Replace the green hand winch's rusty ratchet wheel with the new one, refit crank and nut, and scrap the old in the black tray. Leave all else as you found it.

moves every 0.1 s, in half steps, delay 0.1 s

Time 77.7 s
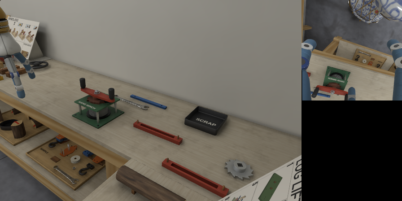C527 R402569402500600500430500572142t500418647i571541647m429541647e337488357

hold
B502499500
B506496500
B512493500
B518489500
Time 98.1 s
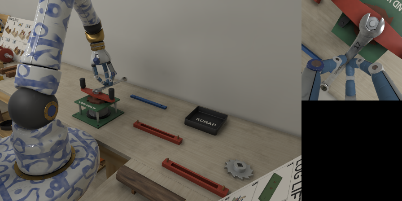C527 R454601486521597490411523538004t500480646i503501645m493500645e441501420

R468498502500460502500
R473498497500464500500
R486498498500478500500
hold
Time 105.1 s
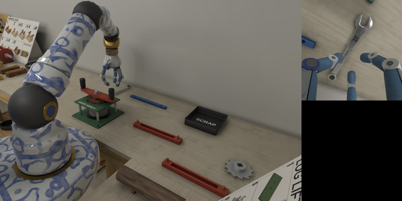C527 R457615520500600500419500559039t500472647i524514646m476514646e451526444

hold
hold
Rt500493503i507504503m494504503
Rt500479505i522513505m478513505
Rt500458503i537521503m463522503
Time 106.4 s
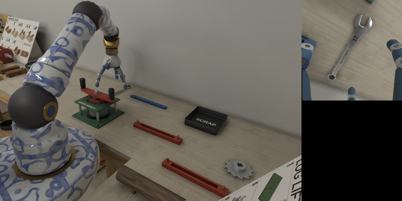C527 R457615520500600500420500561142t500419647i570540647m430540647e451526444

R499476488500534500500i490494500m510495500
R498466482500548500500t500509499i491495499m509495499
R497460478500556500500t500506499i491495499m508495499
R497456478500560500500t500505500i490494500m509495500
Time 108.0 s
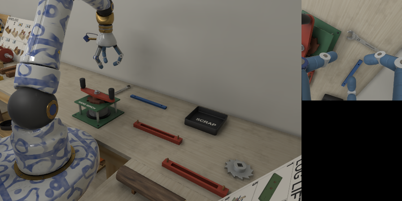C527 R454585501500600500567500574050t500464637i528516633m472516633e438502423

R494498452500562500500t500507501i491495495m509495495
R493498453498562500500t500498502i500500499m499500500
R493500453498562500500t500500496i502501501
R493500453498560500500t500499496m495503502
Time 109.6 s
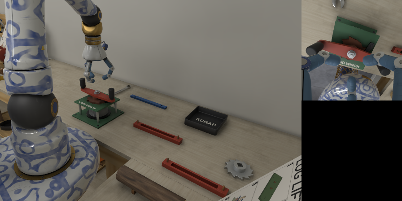C527 R449591466500600500563500423047t500468633i527515633m472516632e431490397

hold
R500502498
R500500500500500500500
hold
R500500500t500502500i497499500m502499500
R500508502t500507500i496497500m507496500
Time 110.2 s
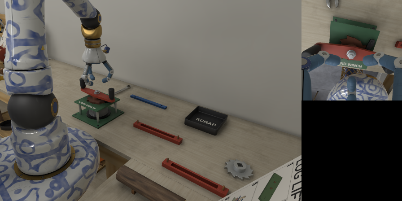C527 R449592465500600500559500419047t500469633i527515633m473516632e431490397

R500520502500502502500t500510500i496497500m509495500
R500534502t500506500i496497500m504498500
R500540502500502500500t500504500i495498500m504498500
R498540502500502500500t500499499i498499499m501499499
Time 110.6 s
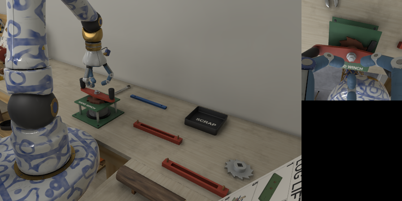C527 R449598466499600500558500419032t500477633i522512633m479512632e431491401

R498532502t500503498i494497497m506496497
R500522500t500498500i499500500m500500501
R500514500t500502499i495497498m504498498
Rt500500502i501500502m499501502
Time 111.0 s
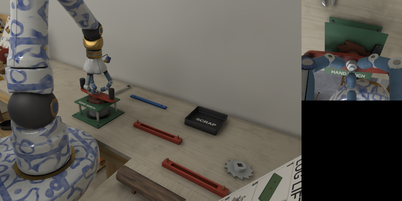C527 R449604466499600500558500418026t500478632i518511631m482510631e431492404

Rt500502500i498499499m502499499
R500500498t500500501i502501502m498501502
Ri501501501
Rt500502500i499499501m501499501
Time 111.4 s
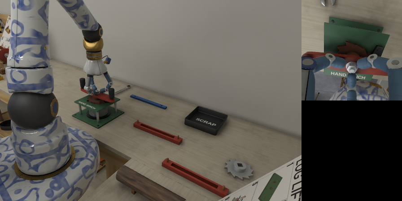C527 R449604466499600500558500418026t500479632i518510632m482510632e431492404

Rt500505500i496498500m504498500
hold
Rt500504500i496498500m504497500
Rt500504500i496497500m500500499
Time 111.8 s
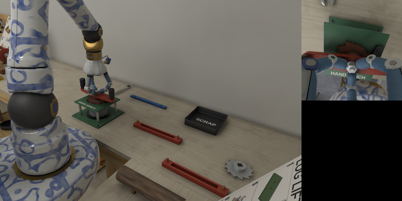C527 R449604466499600500558500418018t500483632i514508633m485509633e431492404

Ri500499500m500500499
Rt500504500i500500499m500500499
Rt500501499i496498497m505498498
Rt500504496i490495493m510494494
Rt500505495i487493491m512493492
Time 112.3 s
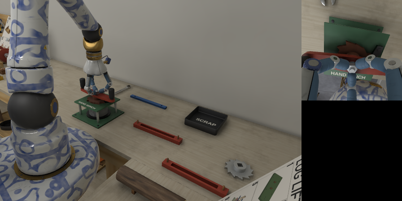C527 R449604466499600500558500418016t500486632i515508633m484509633e431492404

R500500500500492500500
R500498502500456500500i487494492
R500498500500418500500
R500498500502398500500t500507496i487492491m515495491
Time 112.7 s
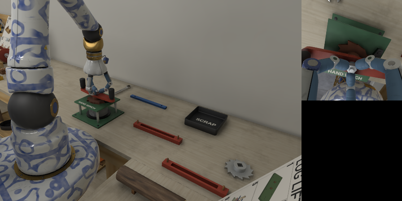C527 R449604466500600499579500439015t500486631i513508633m483507633e432492404

R500498500502392500500t500508495i486491489m517495490
R500498500500392500500t500509494i485491488m518494488
R500500500500392500500
R500500500500392500500
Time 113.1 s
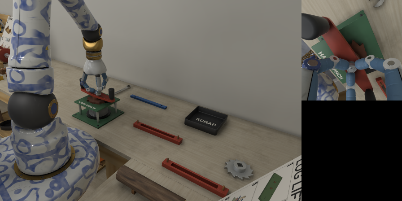C527 R448604466500600499599500512015t500486632i513508633m484507633e434492403

R502500500500392500500
R502500500500392500500
R502500500500392502500
R502500502500392502500
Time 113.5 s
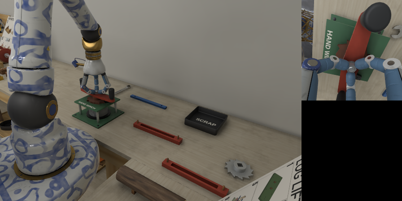C527 R448604466500600500562500579015t500486632i513508633m484507633e435492403

R502500502500392500500
R502500502500392500500m518495488
R504500502500392500500
R504500504500392500500
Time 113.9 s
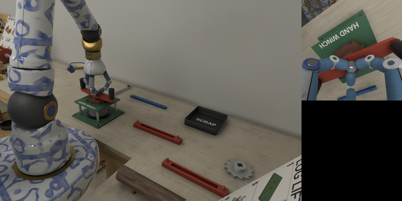C527 R448604466501600500488500599015t500486632i514507633m484507633e437492402

R502500504500392500500
R502498504500392500500m515496491
R502500504502392500500
R502500504502392500500
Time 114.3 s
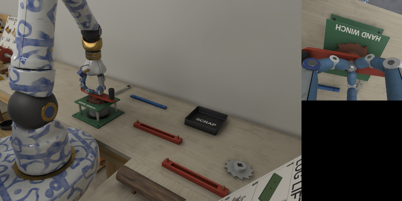C527 R448604466500600500422500562014t500486632i515507633m488507632e439492402

R502500504500392500500
R502500504500392500500e502500502
R502500504502392500500i482492487m513495491
R500500504502392498500
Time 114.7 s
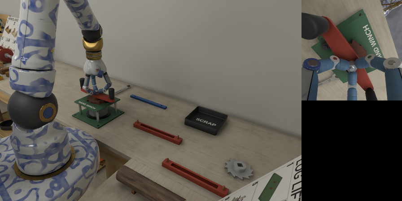C527 R449604466500600500401500489014t500486632i515507633m488508632e440492402

R500500504502392498500
R500500504502392500500
R500500504500400500500
R500500504500436500500
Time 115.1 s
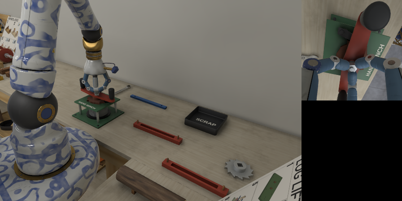C527 R449604466500600500436500424014t500487631i515507633m488508632e442492401

R498500504502474500500
hold
hold
R500500500500500500500i482492486
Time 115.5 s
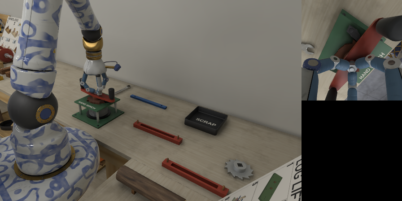C527 R449604466500600500445500416014t500487631i515508633m488509632e443492401

Rm512493492
Ri481492485
hold
Rt500507496i484493488m511494493
R498500502500504500500t500503498i493497495m505498497
R498500502500510500500t500499500i501500500m501500500
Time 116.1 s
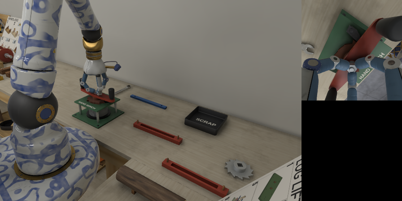C527 R449604466500600500445500417014t500487632i515508633m487508632e443492401

R498500502502514502500i501501500m499501500
R498500502502520502500t500498500i501501500m498501500
R500500500500548500500t500497500i501501500m497501500
R500500500498582500500t500495500i503502500m496502500
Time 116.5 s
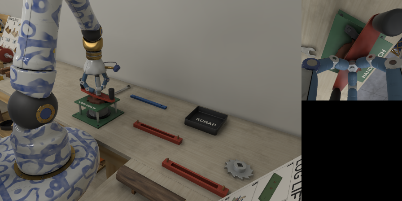C527 R449604466500600500429500429018t500484632i516508633m486510632e442492401

R500500500500604500500t500495500i503502499m496501500
R500500500500610500500i502502499
R500500500500610500500t500498500
R500498500500608500500t500499501m499500500
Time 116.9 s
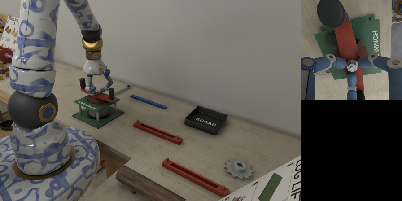C527 R449604466500600501400500498026t500480632i519510633m482511632e440492402

R500498500500608500500
R500500500500608500500
R500500500498610500500
R500500500498610502500
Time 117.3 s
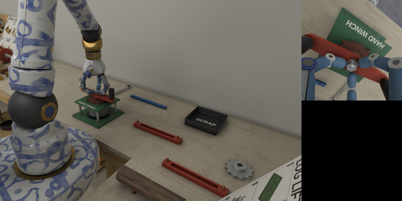C527 R449604466501600500428501569027t500479633i519511633m482511632e438492402

R500500500500608500500
R500500498500608500500
R500498498500610500500
R500498500500610500500
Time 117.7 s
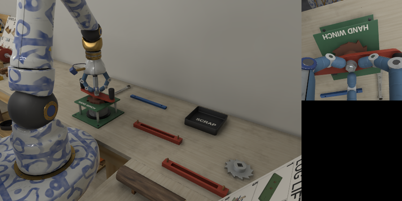C527 R448604466500600500499500600027t500479633i519511633m482511632e437492402

R500500500500608500500
R500500500500608500500
R500500500500610500500
R500500500500610500500
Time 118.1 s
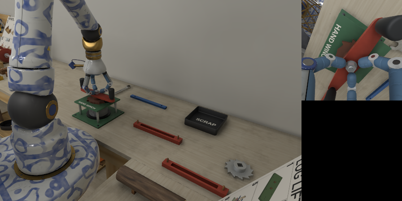C527 R448604466500600499570500571027t500479633i519511633m482511632e435492403

R500500500500608500500
R500500498500608500500
R500500498500610500500
R500500500500610500500
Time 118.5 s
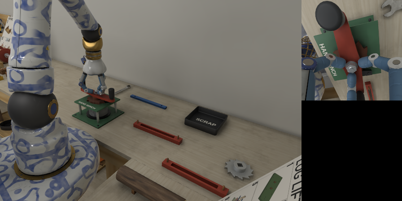C527 R448604466500600499600500501027t500479633i519511633m482511632e433492403

R500498500500608500500
R500498500500608500500
R500500500500608500500
R500500500500606500500
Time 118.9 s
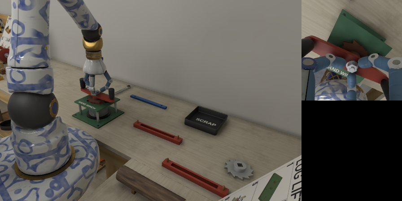C527 R448604466500600500571500430027t500479633i519511633m482511632e432492404

R500500500500574500500
R500500498500532500500
hold
Rt500502500i498499500m501499500
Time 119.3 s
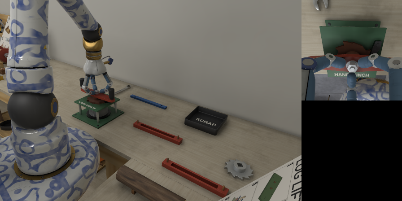C527 R448604466500600500544500410027t500479633i519511633m482511632e431492404

Rt500505500i496498500m504498500
Rt500505500i496498500
Rt500504500i496498500m504498500
Rt500504500i496498500m504497500
Rt500499500i498499500m504497500
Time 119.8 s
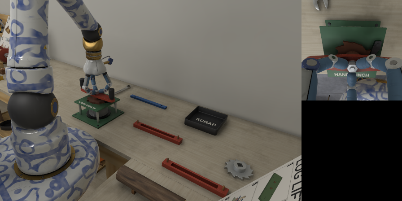C527 R448604466500600500544500410017t500484633i515509633m486508633e431492403

Rt500501498i497498498m502499498
Rt500505496i491495494m508495494
R500500502500498500500t500508494i488494491m511494491
R500498502500464500500t500508495i487493490m512493490
R500498502502422500500i486492489m514493489
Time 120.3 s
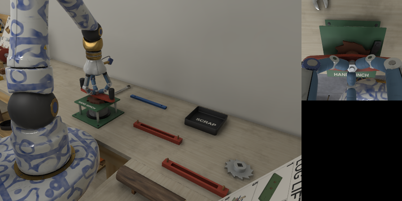C527 R448604466500600499552500415015t500486631i515509633m485508633e431492404

R500498502502396500500t500508495i485491488m516492488
R500498502500388500500
R500498502500386500500
R500498502500386500500
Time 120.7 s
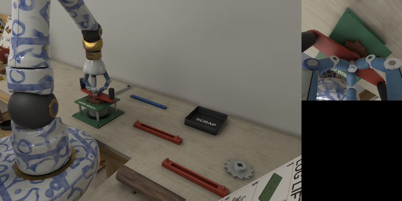C527 R448604466500600499597500475015t500486631i515508633m485508633e433492403

R500498502502388500500
R500498502500388502500
R498498502500386500500
R498498502500386500500
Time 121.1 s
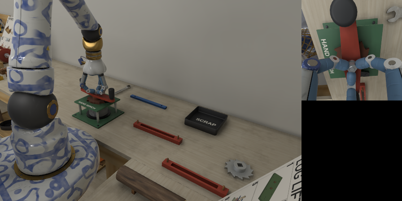C527 R449604466500600499585500553015t500486631i515508633m485507633e435492403

R498498502502388500500
R498498502500388502500
R498498502500388500500
R498498502500388500500t500508495m517493487
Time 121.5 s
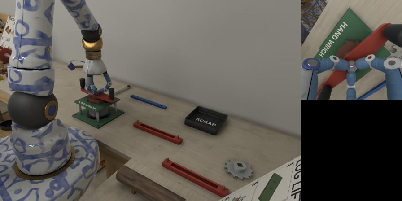C527 R449604466501600500521500598015t500486631i515508633m485507633e437492402

R498498502500386500500
R498498502500386500500
R498498500500388500500e502500500
R498498500500388500500
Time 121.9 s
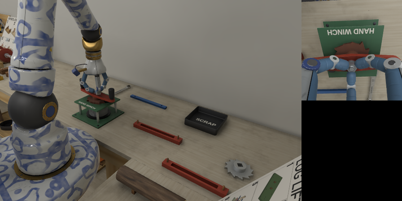C527 R449604466500600500444500583015t500486631i515508633m486507633e438492402

R498498500500388500500i484493488
R498498500500388500500
R498498500500386500500
R500498500500386500500
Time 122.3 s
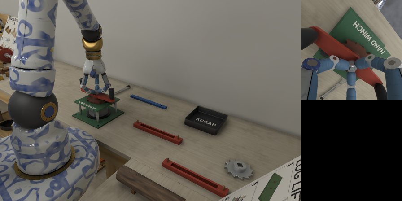C527 R448604466500600500401500516015t500486631i515508633m486507633e440492402

R500498500502388500500
R500498500502388500500
R500498500500388498500
R500498502500392498500
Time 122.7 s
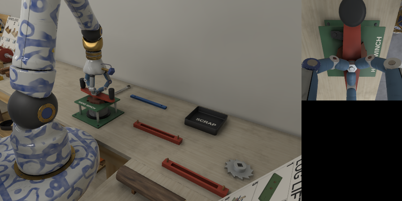C527 R448604466500600500420500440015t500486631i515508633m486507633e442492401

R500498500500426500500
R500498500502468500500
hold
R500498500500500500500
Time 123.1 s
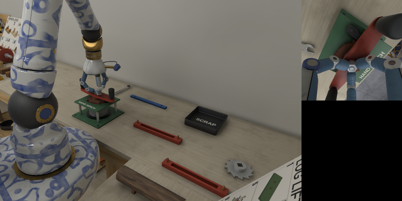C527 R448604466500600501445501417015t500486631i515508633m486507633e443492401

Rm517494487
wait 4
R500496500
hold
hold
R500496500502504500500t500504498i489496493m511497493
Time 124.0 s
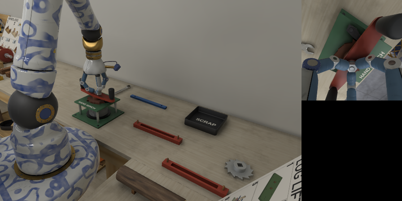C527 R448604466500600500444500417015t500486631i515508633m486508633e443492401

R500496500500508500500t500501500i498499499m502499499
R500496500500512500500t500499500i501500500m499500500
R500498500500522500500t500498500i501501500m498500500
R498500500500556500500t500497499i502501499m496501500
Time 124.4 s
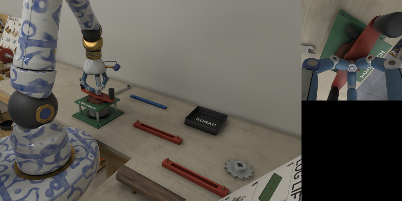C527 R449603466500600500439500421016t500485632i515508633m486508633e442492401

R500500500500588500500t500497500i503502500m497502500
R500500500500604500500t500496500i504502500m496502500
R500500498500608500500i503502500
R500500500500610500500t500497501i501501500m499501500
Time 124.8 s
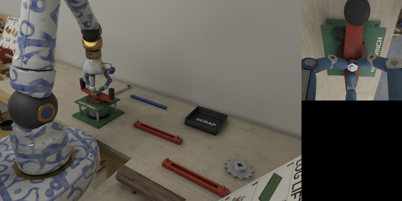C527 R448603466500600501404500472024t500481631i518510633m482510633e441492401

R500500500500610500500m500501500
R500498500500610502500
R500498500500608502500
R500500500498608500500
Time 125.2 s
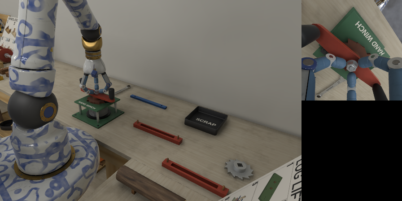C527 R448603466500600501413500549026t500479632i519511633m481511633e439492401

R500500500498610500500
R500500500500610500500t500499500
R500500500500608500500
R500500500500608500500
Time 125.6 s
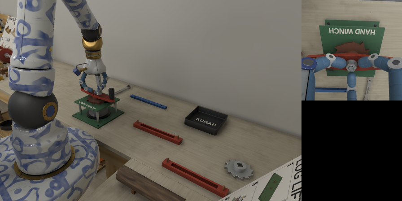C527 R448603466501600500473500596027t500479632i519511633m481511633e437492402

R500500500500610500500
R500498500500610500500
R500498500500608500500
R500500500500608500500
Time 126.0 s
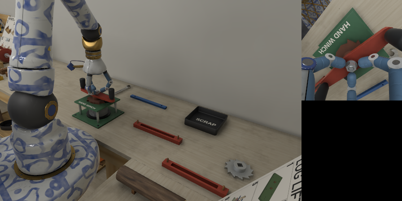C527 R448603466501600500550500587027t500478632i519511633m481511633e436492402

R500500500500610500500
R500500500500610500500
R500500500500608502500
R500500500500608500500
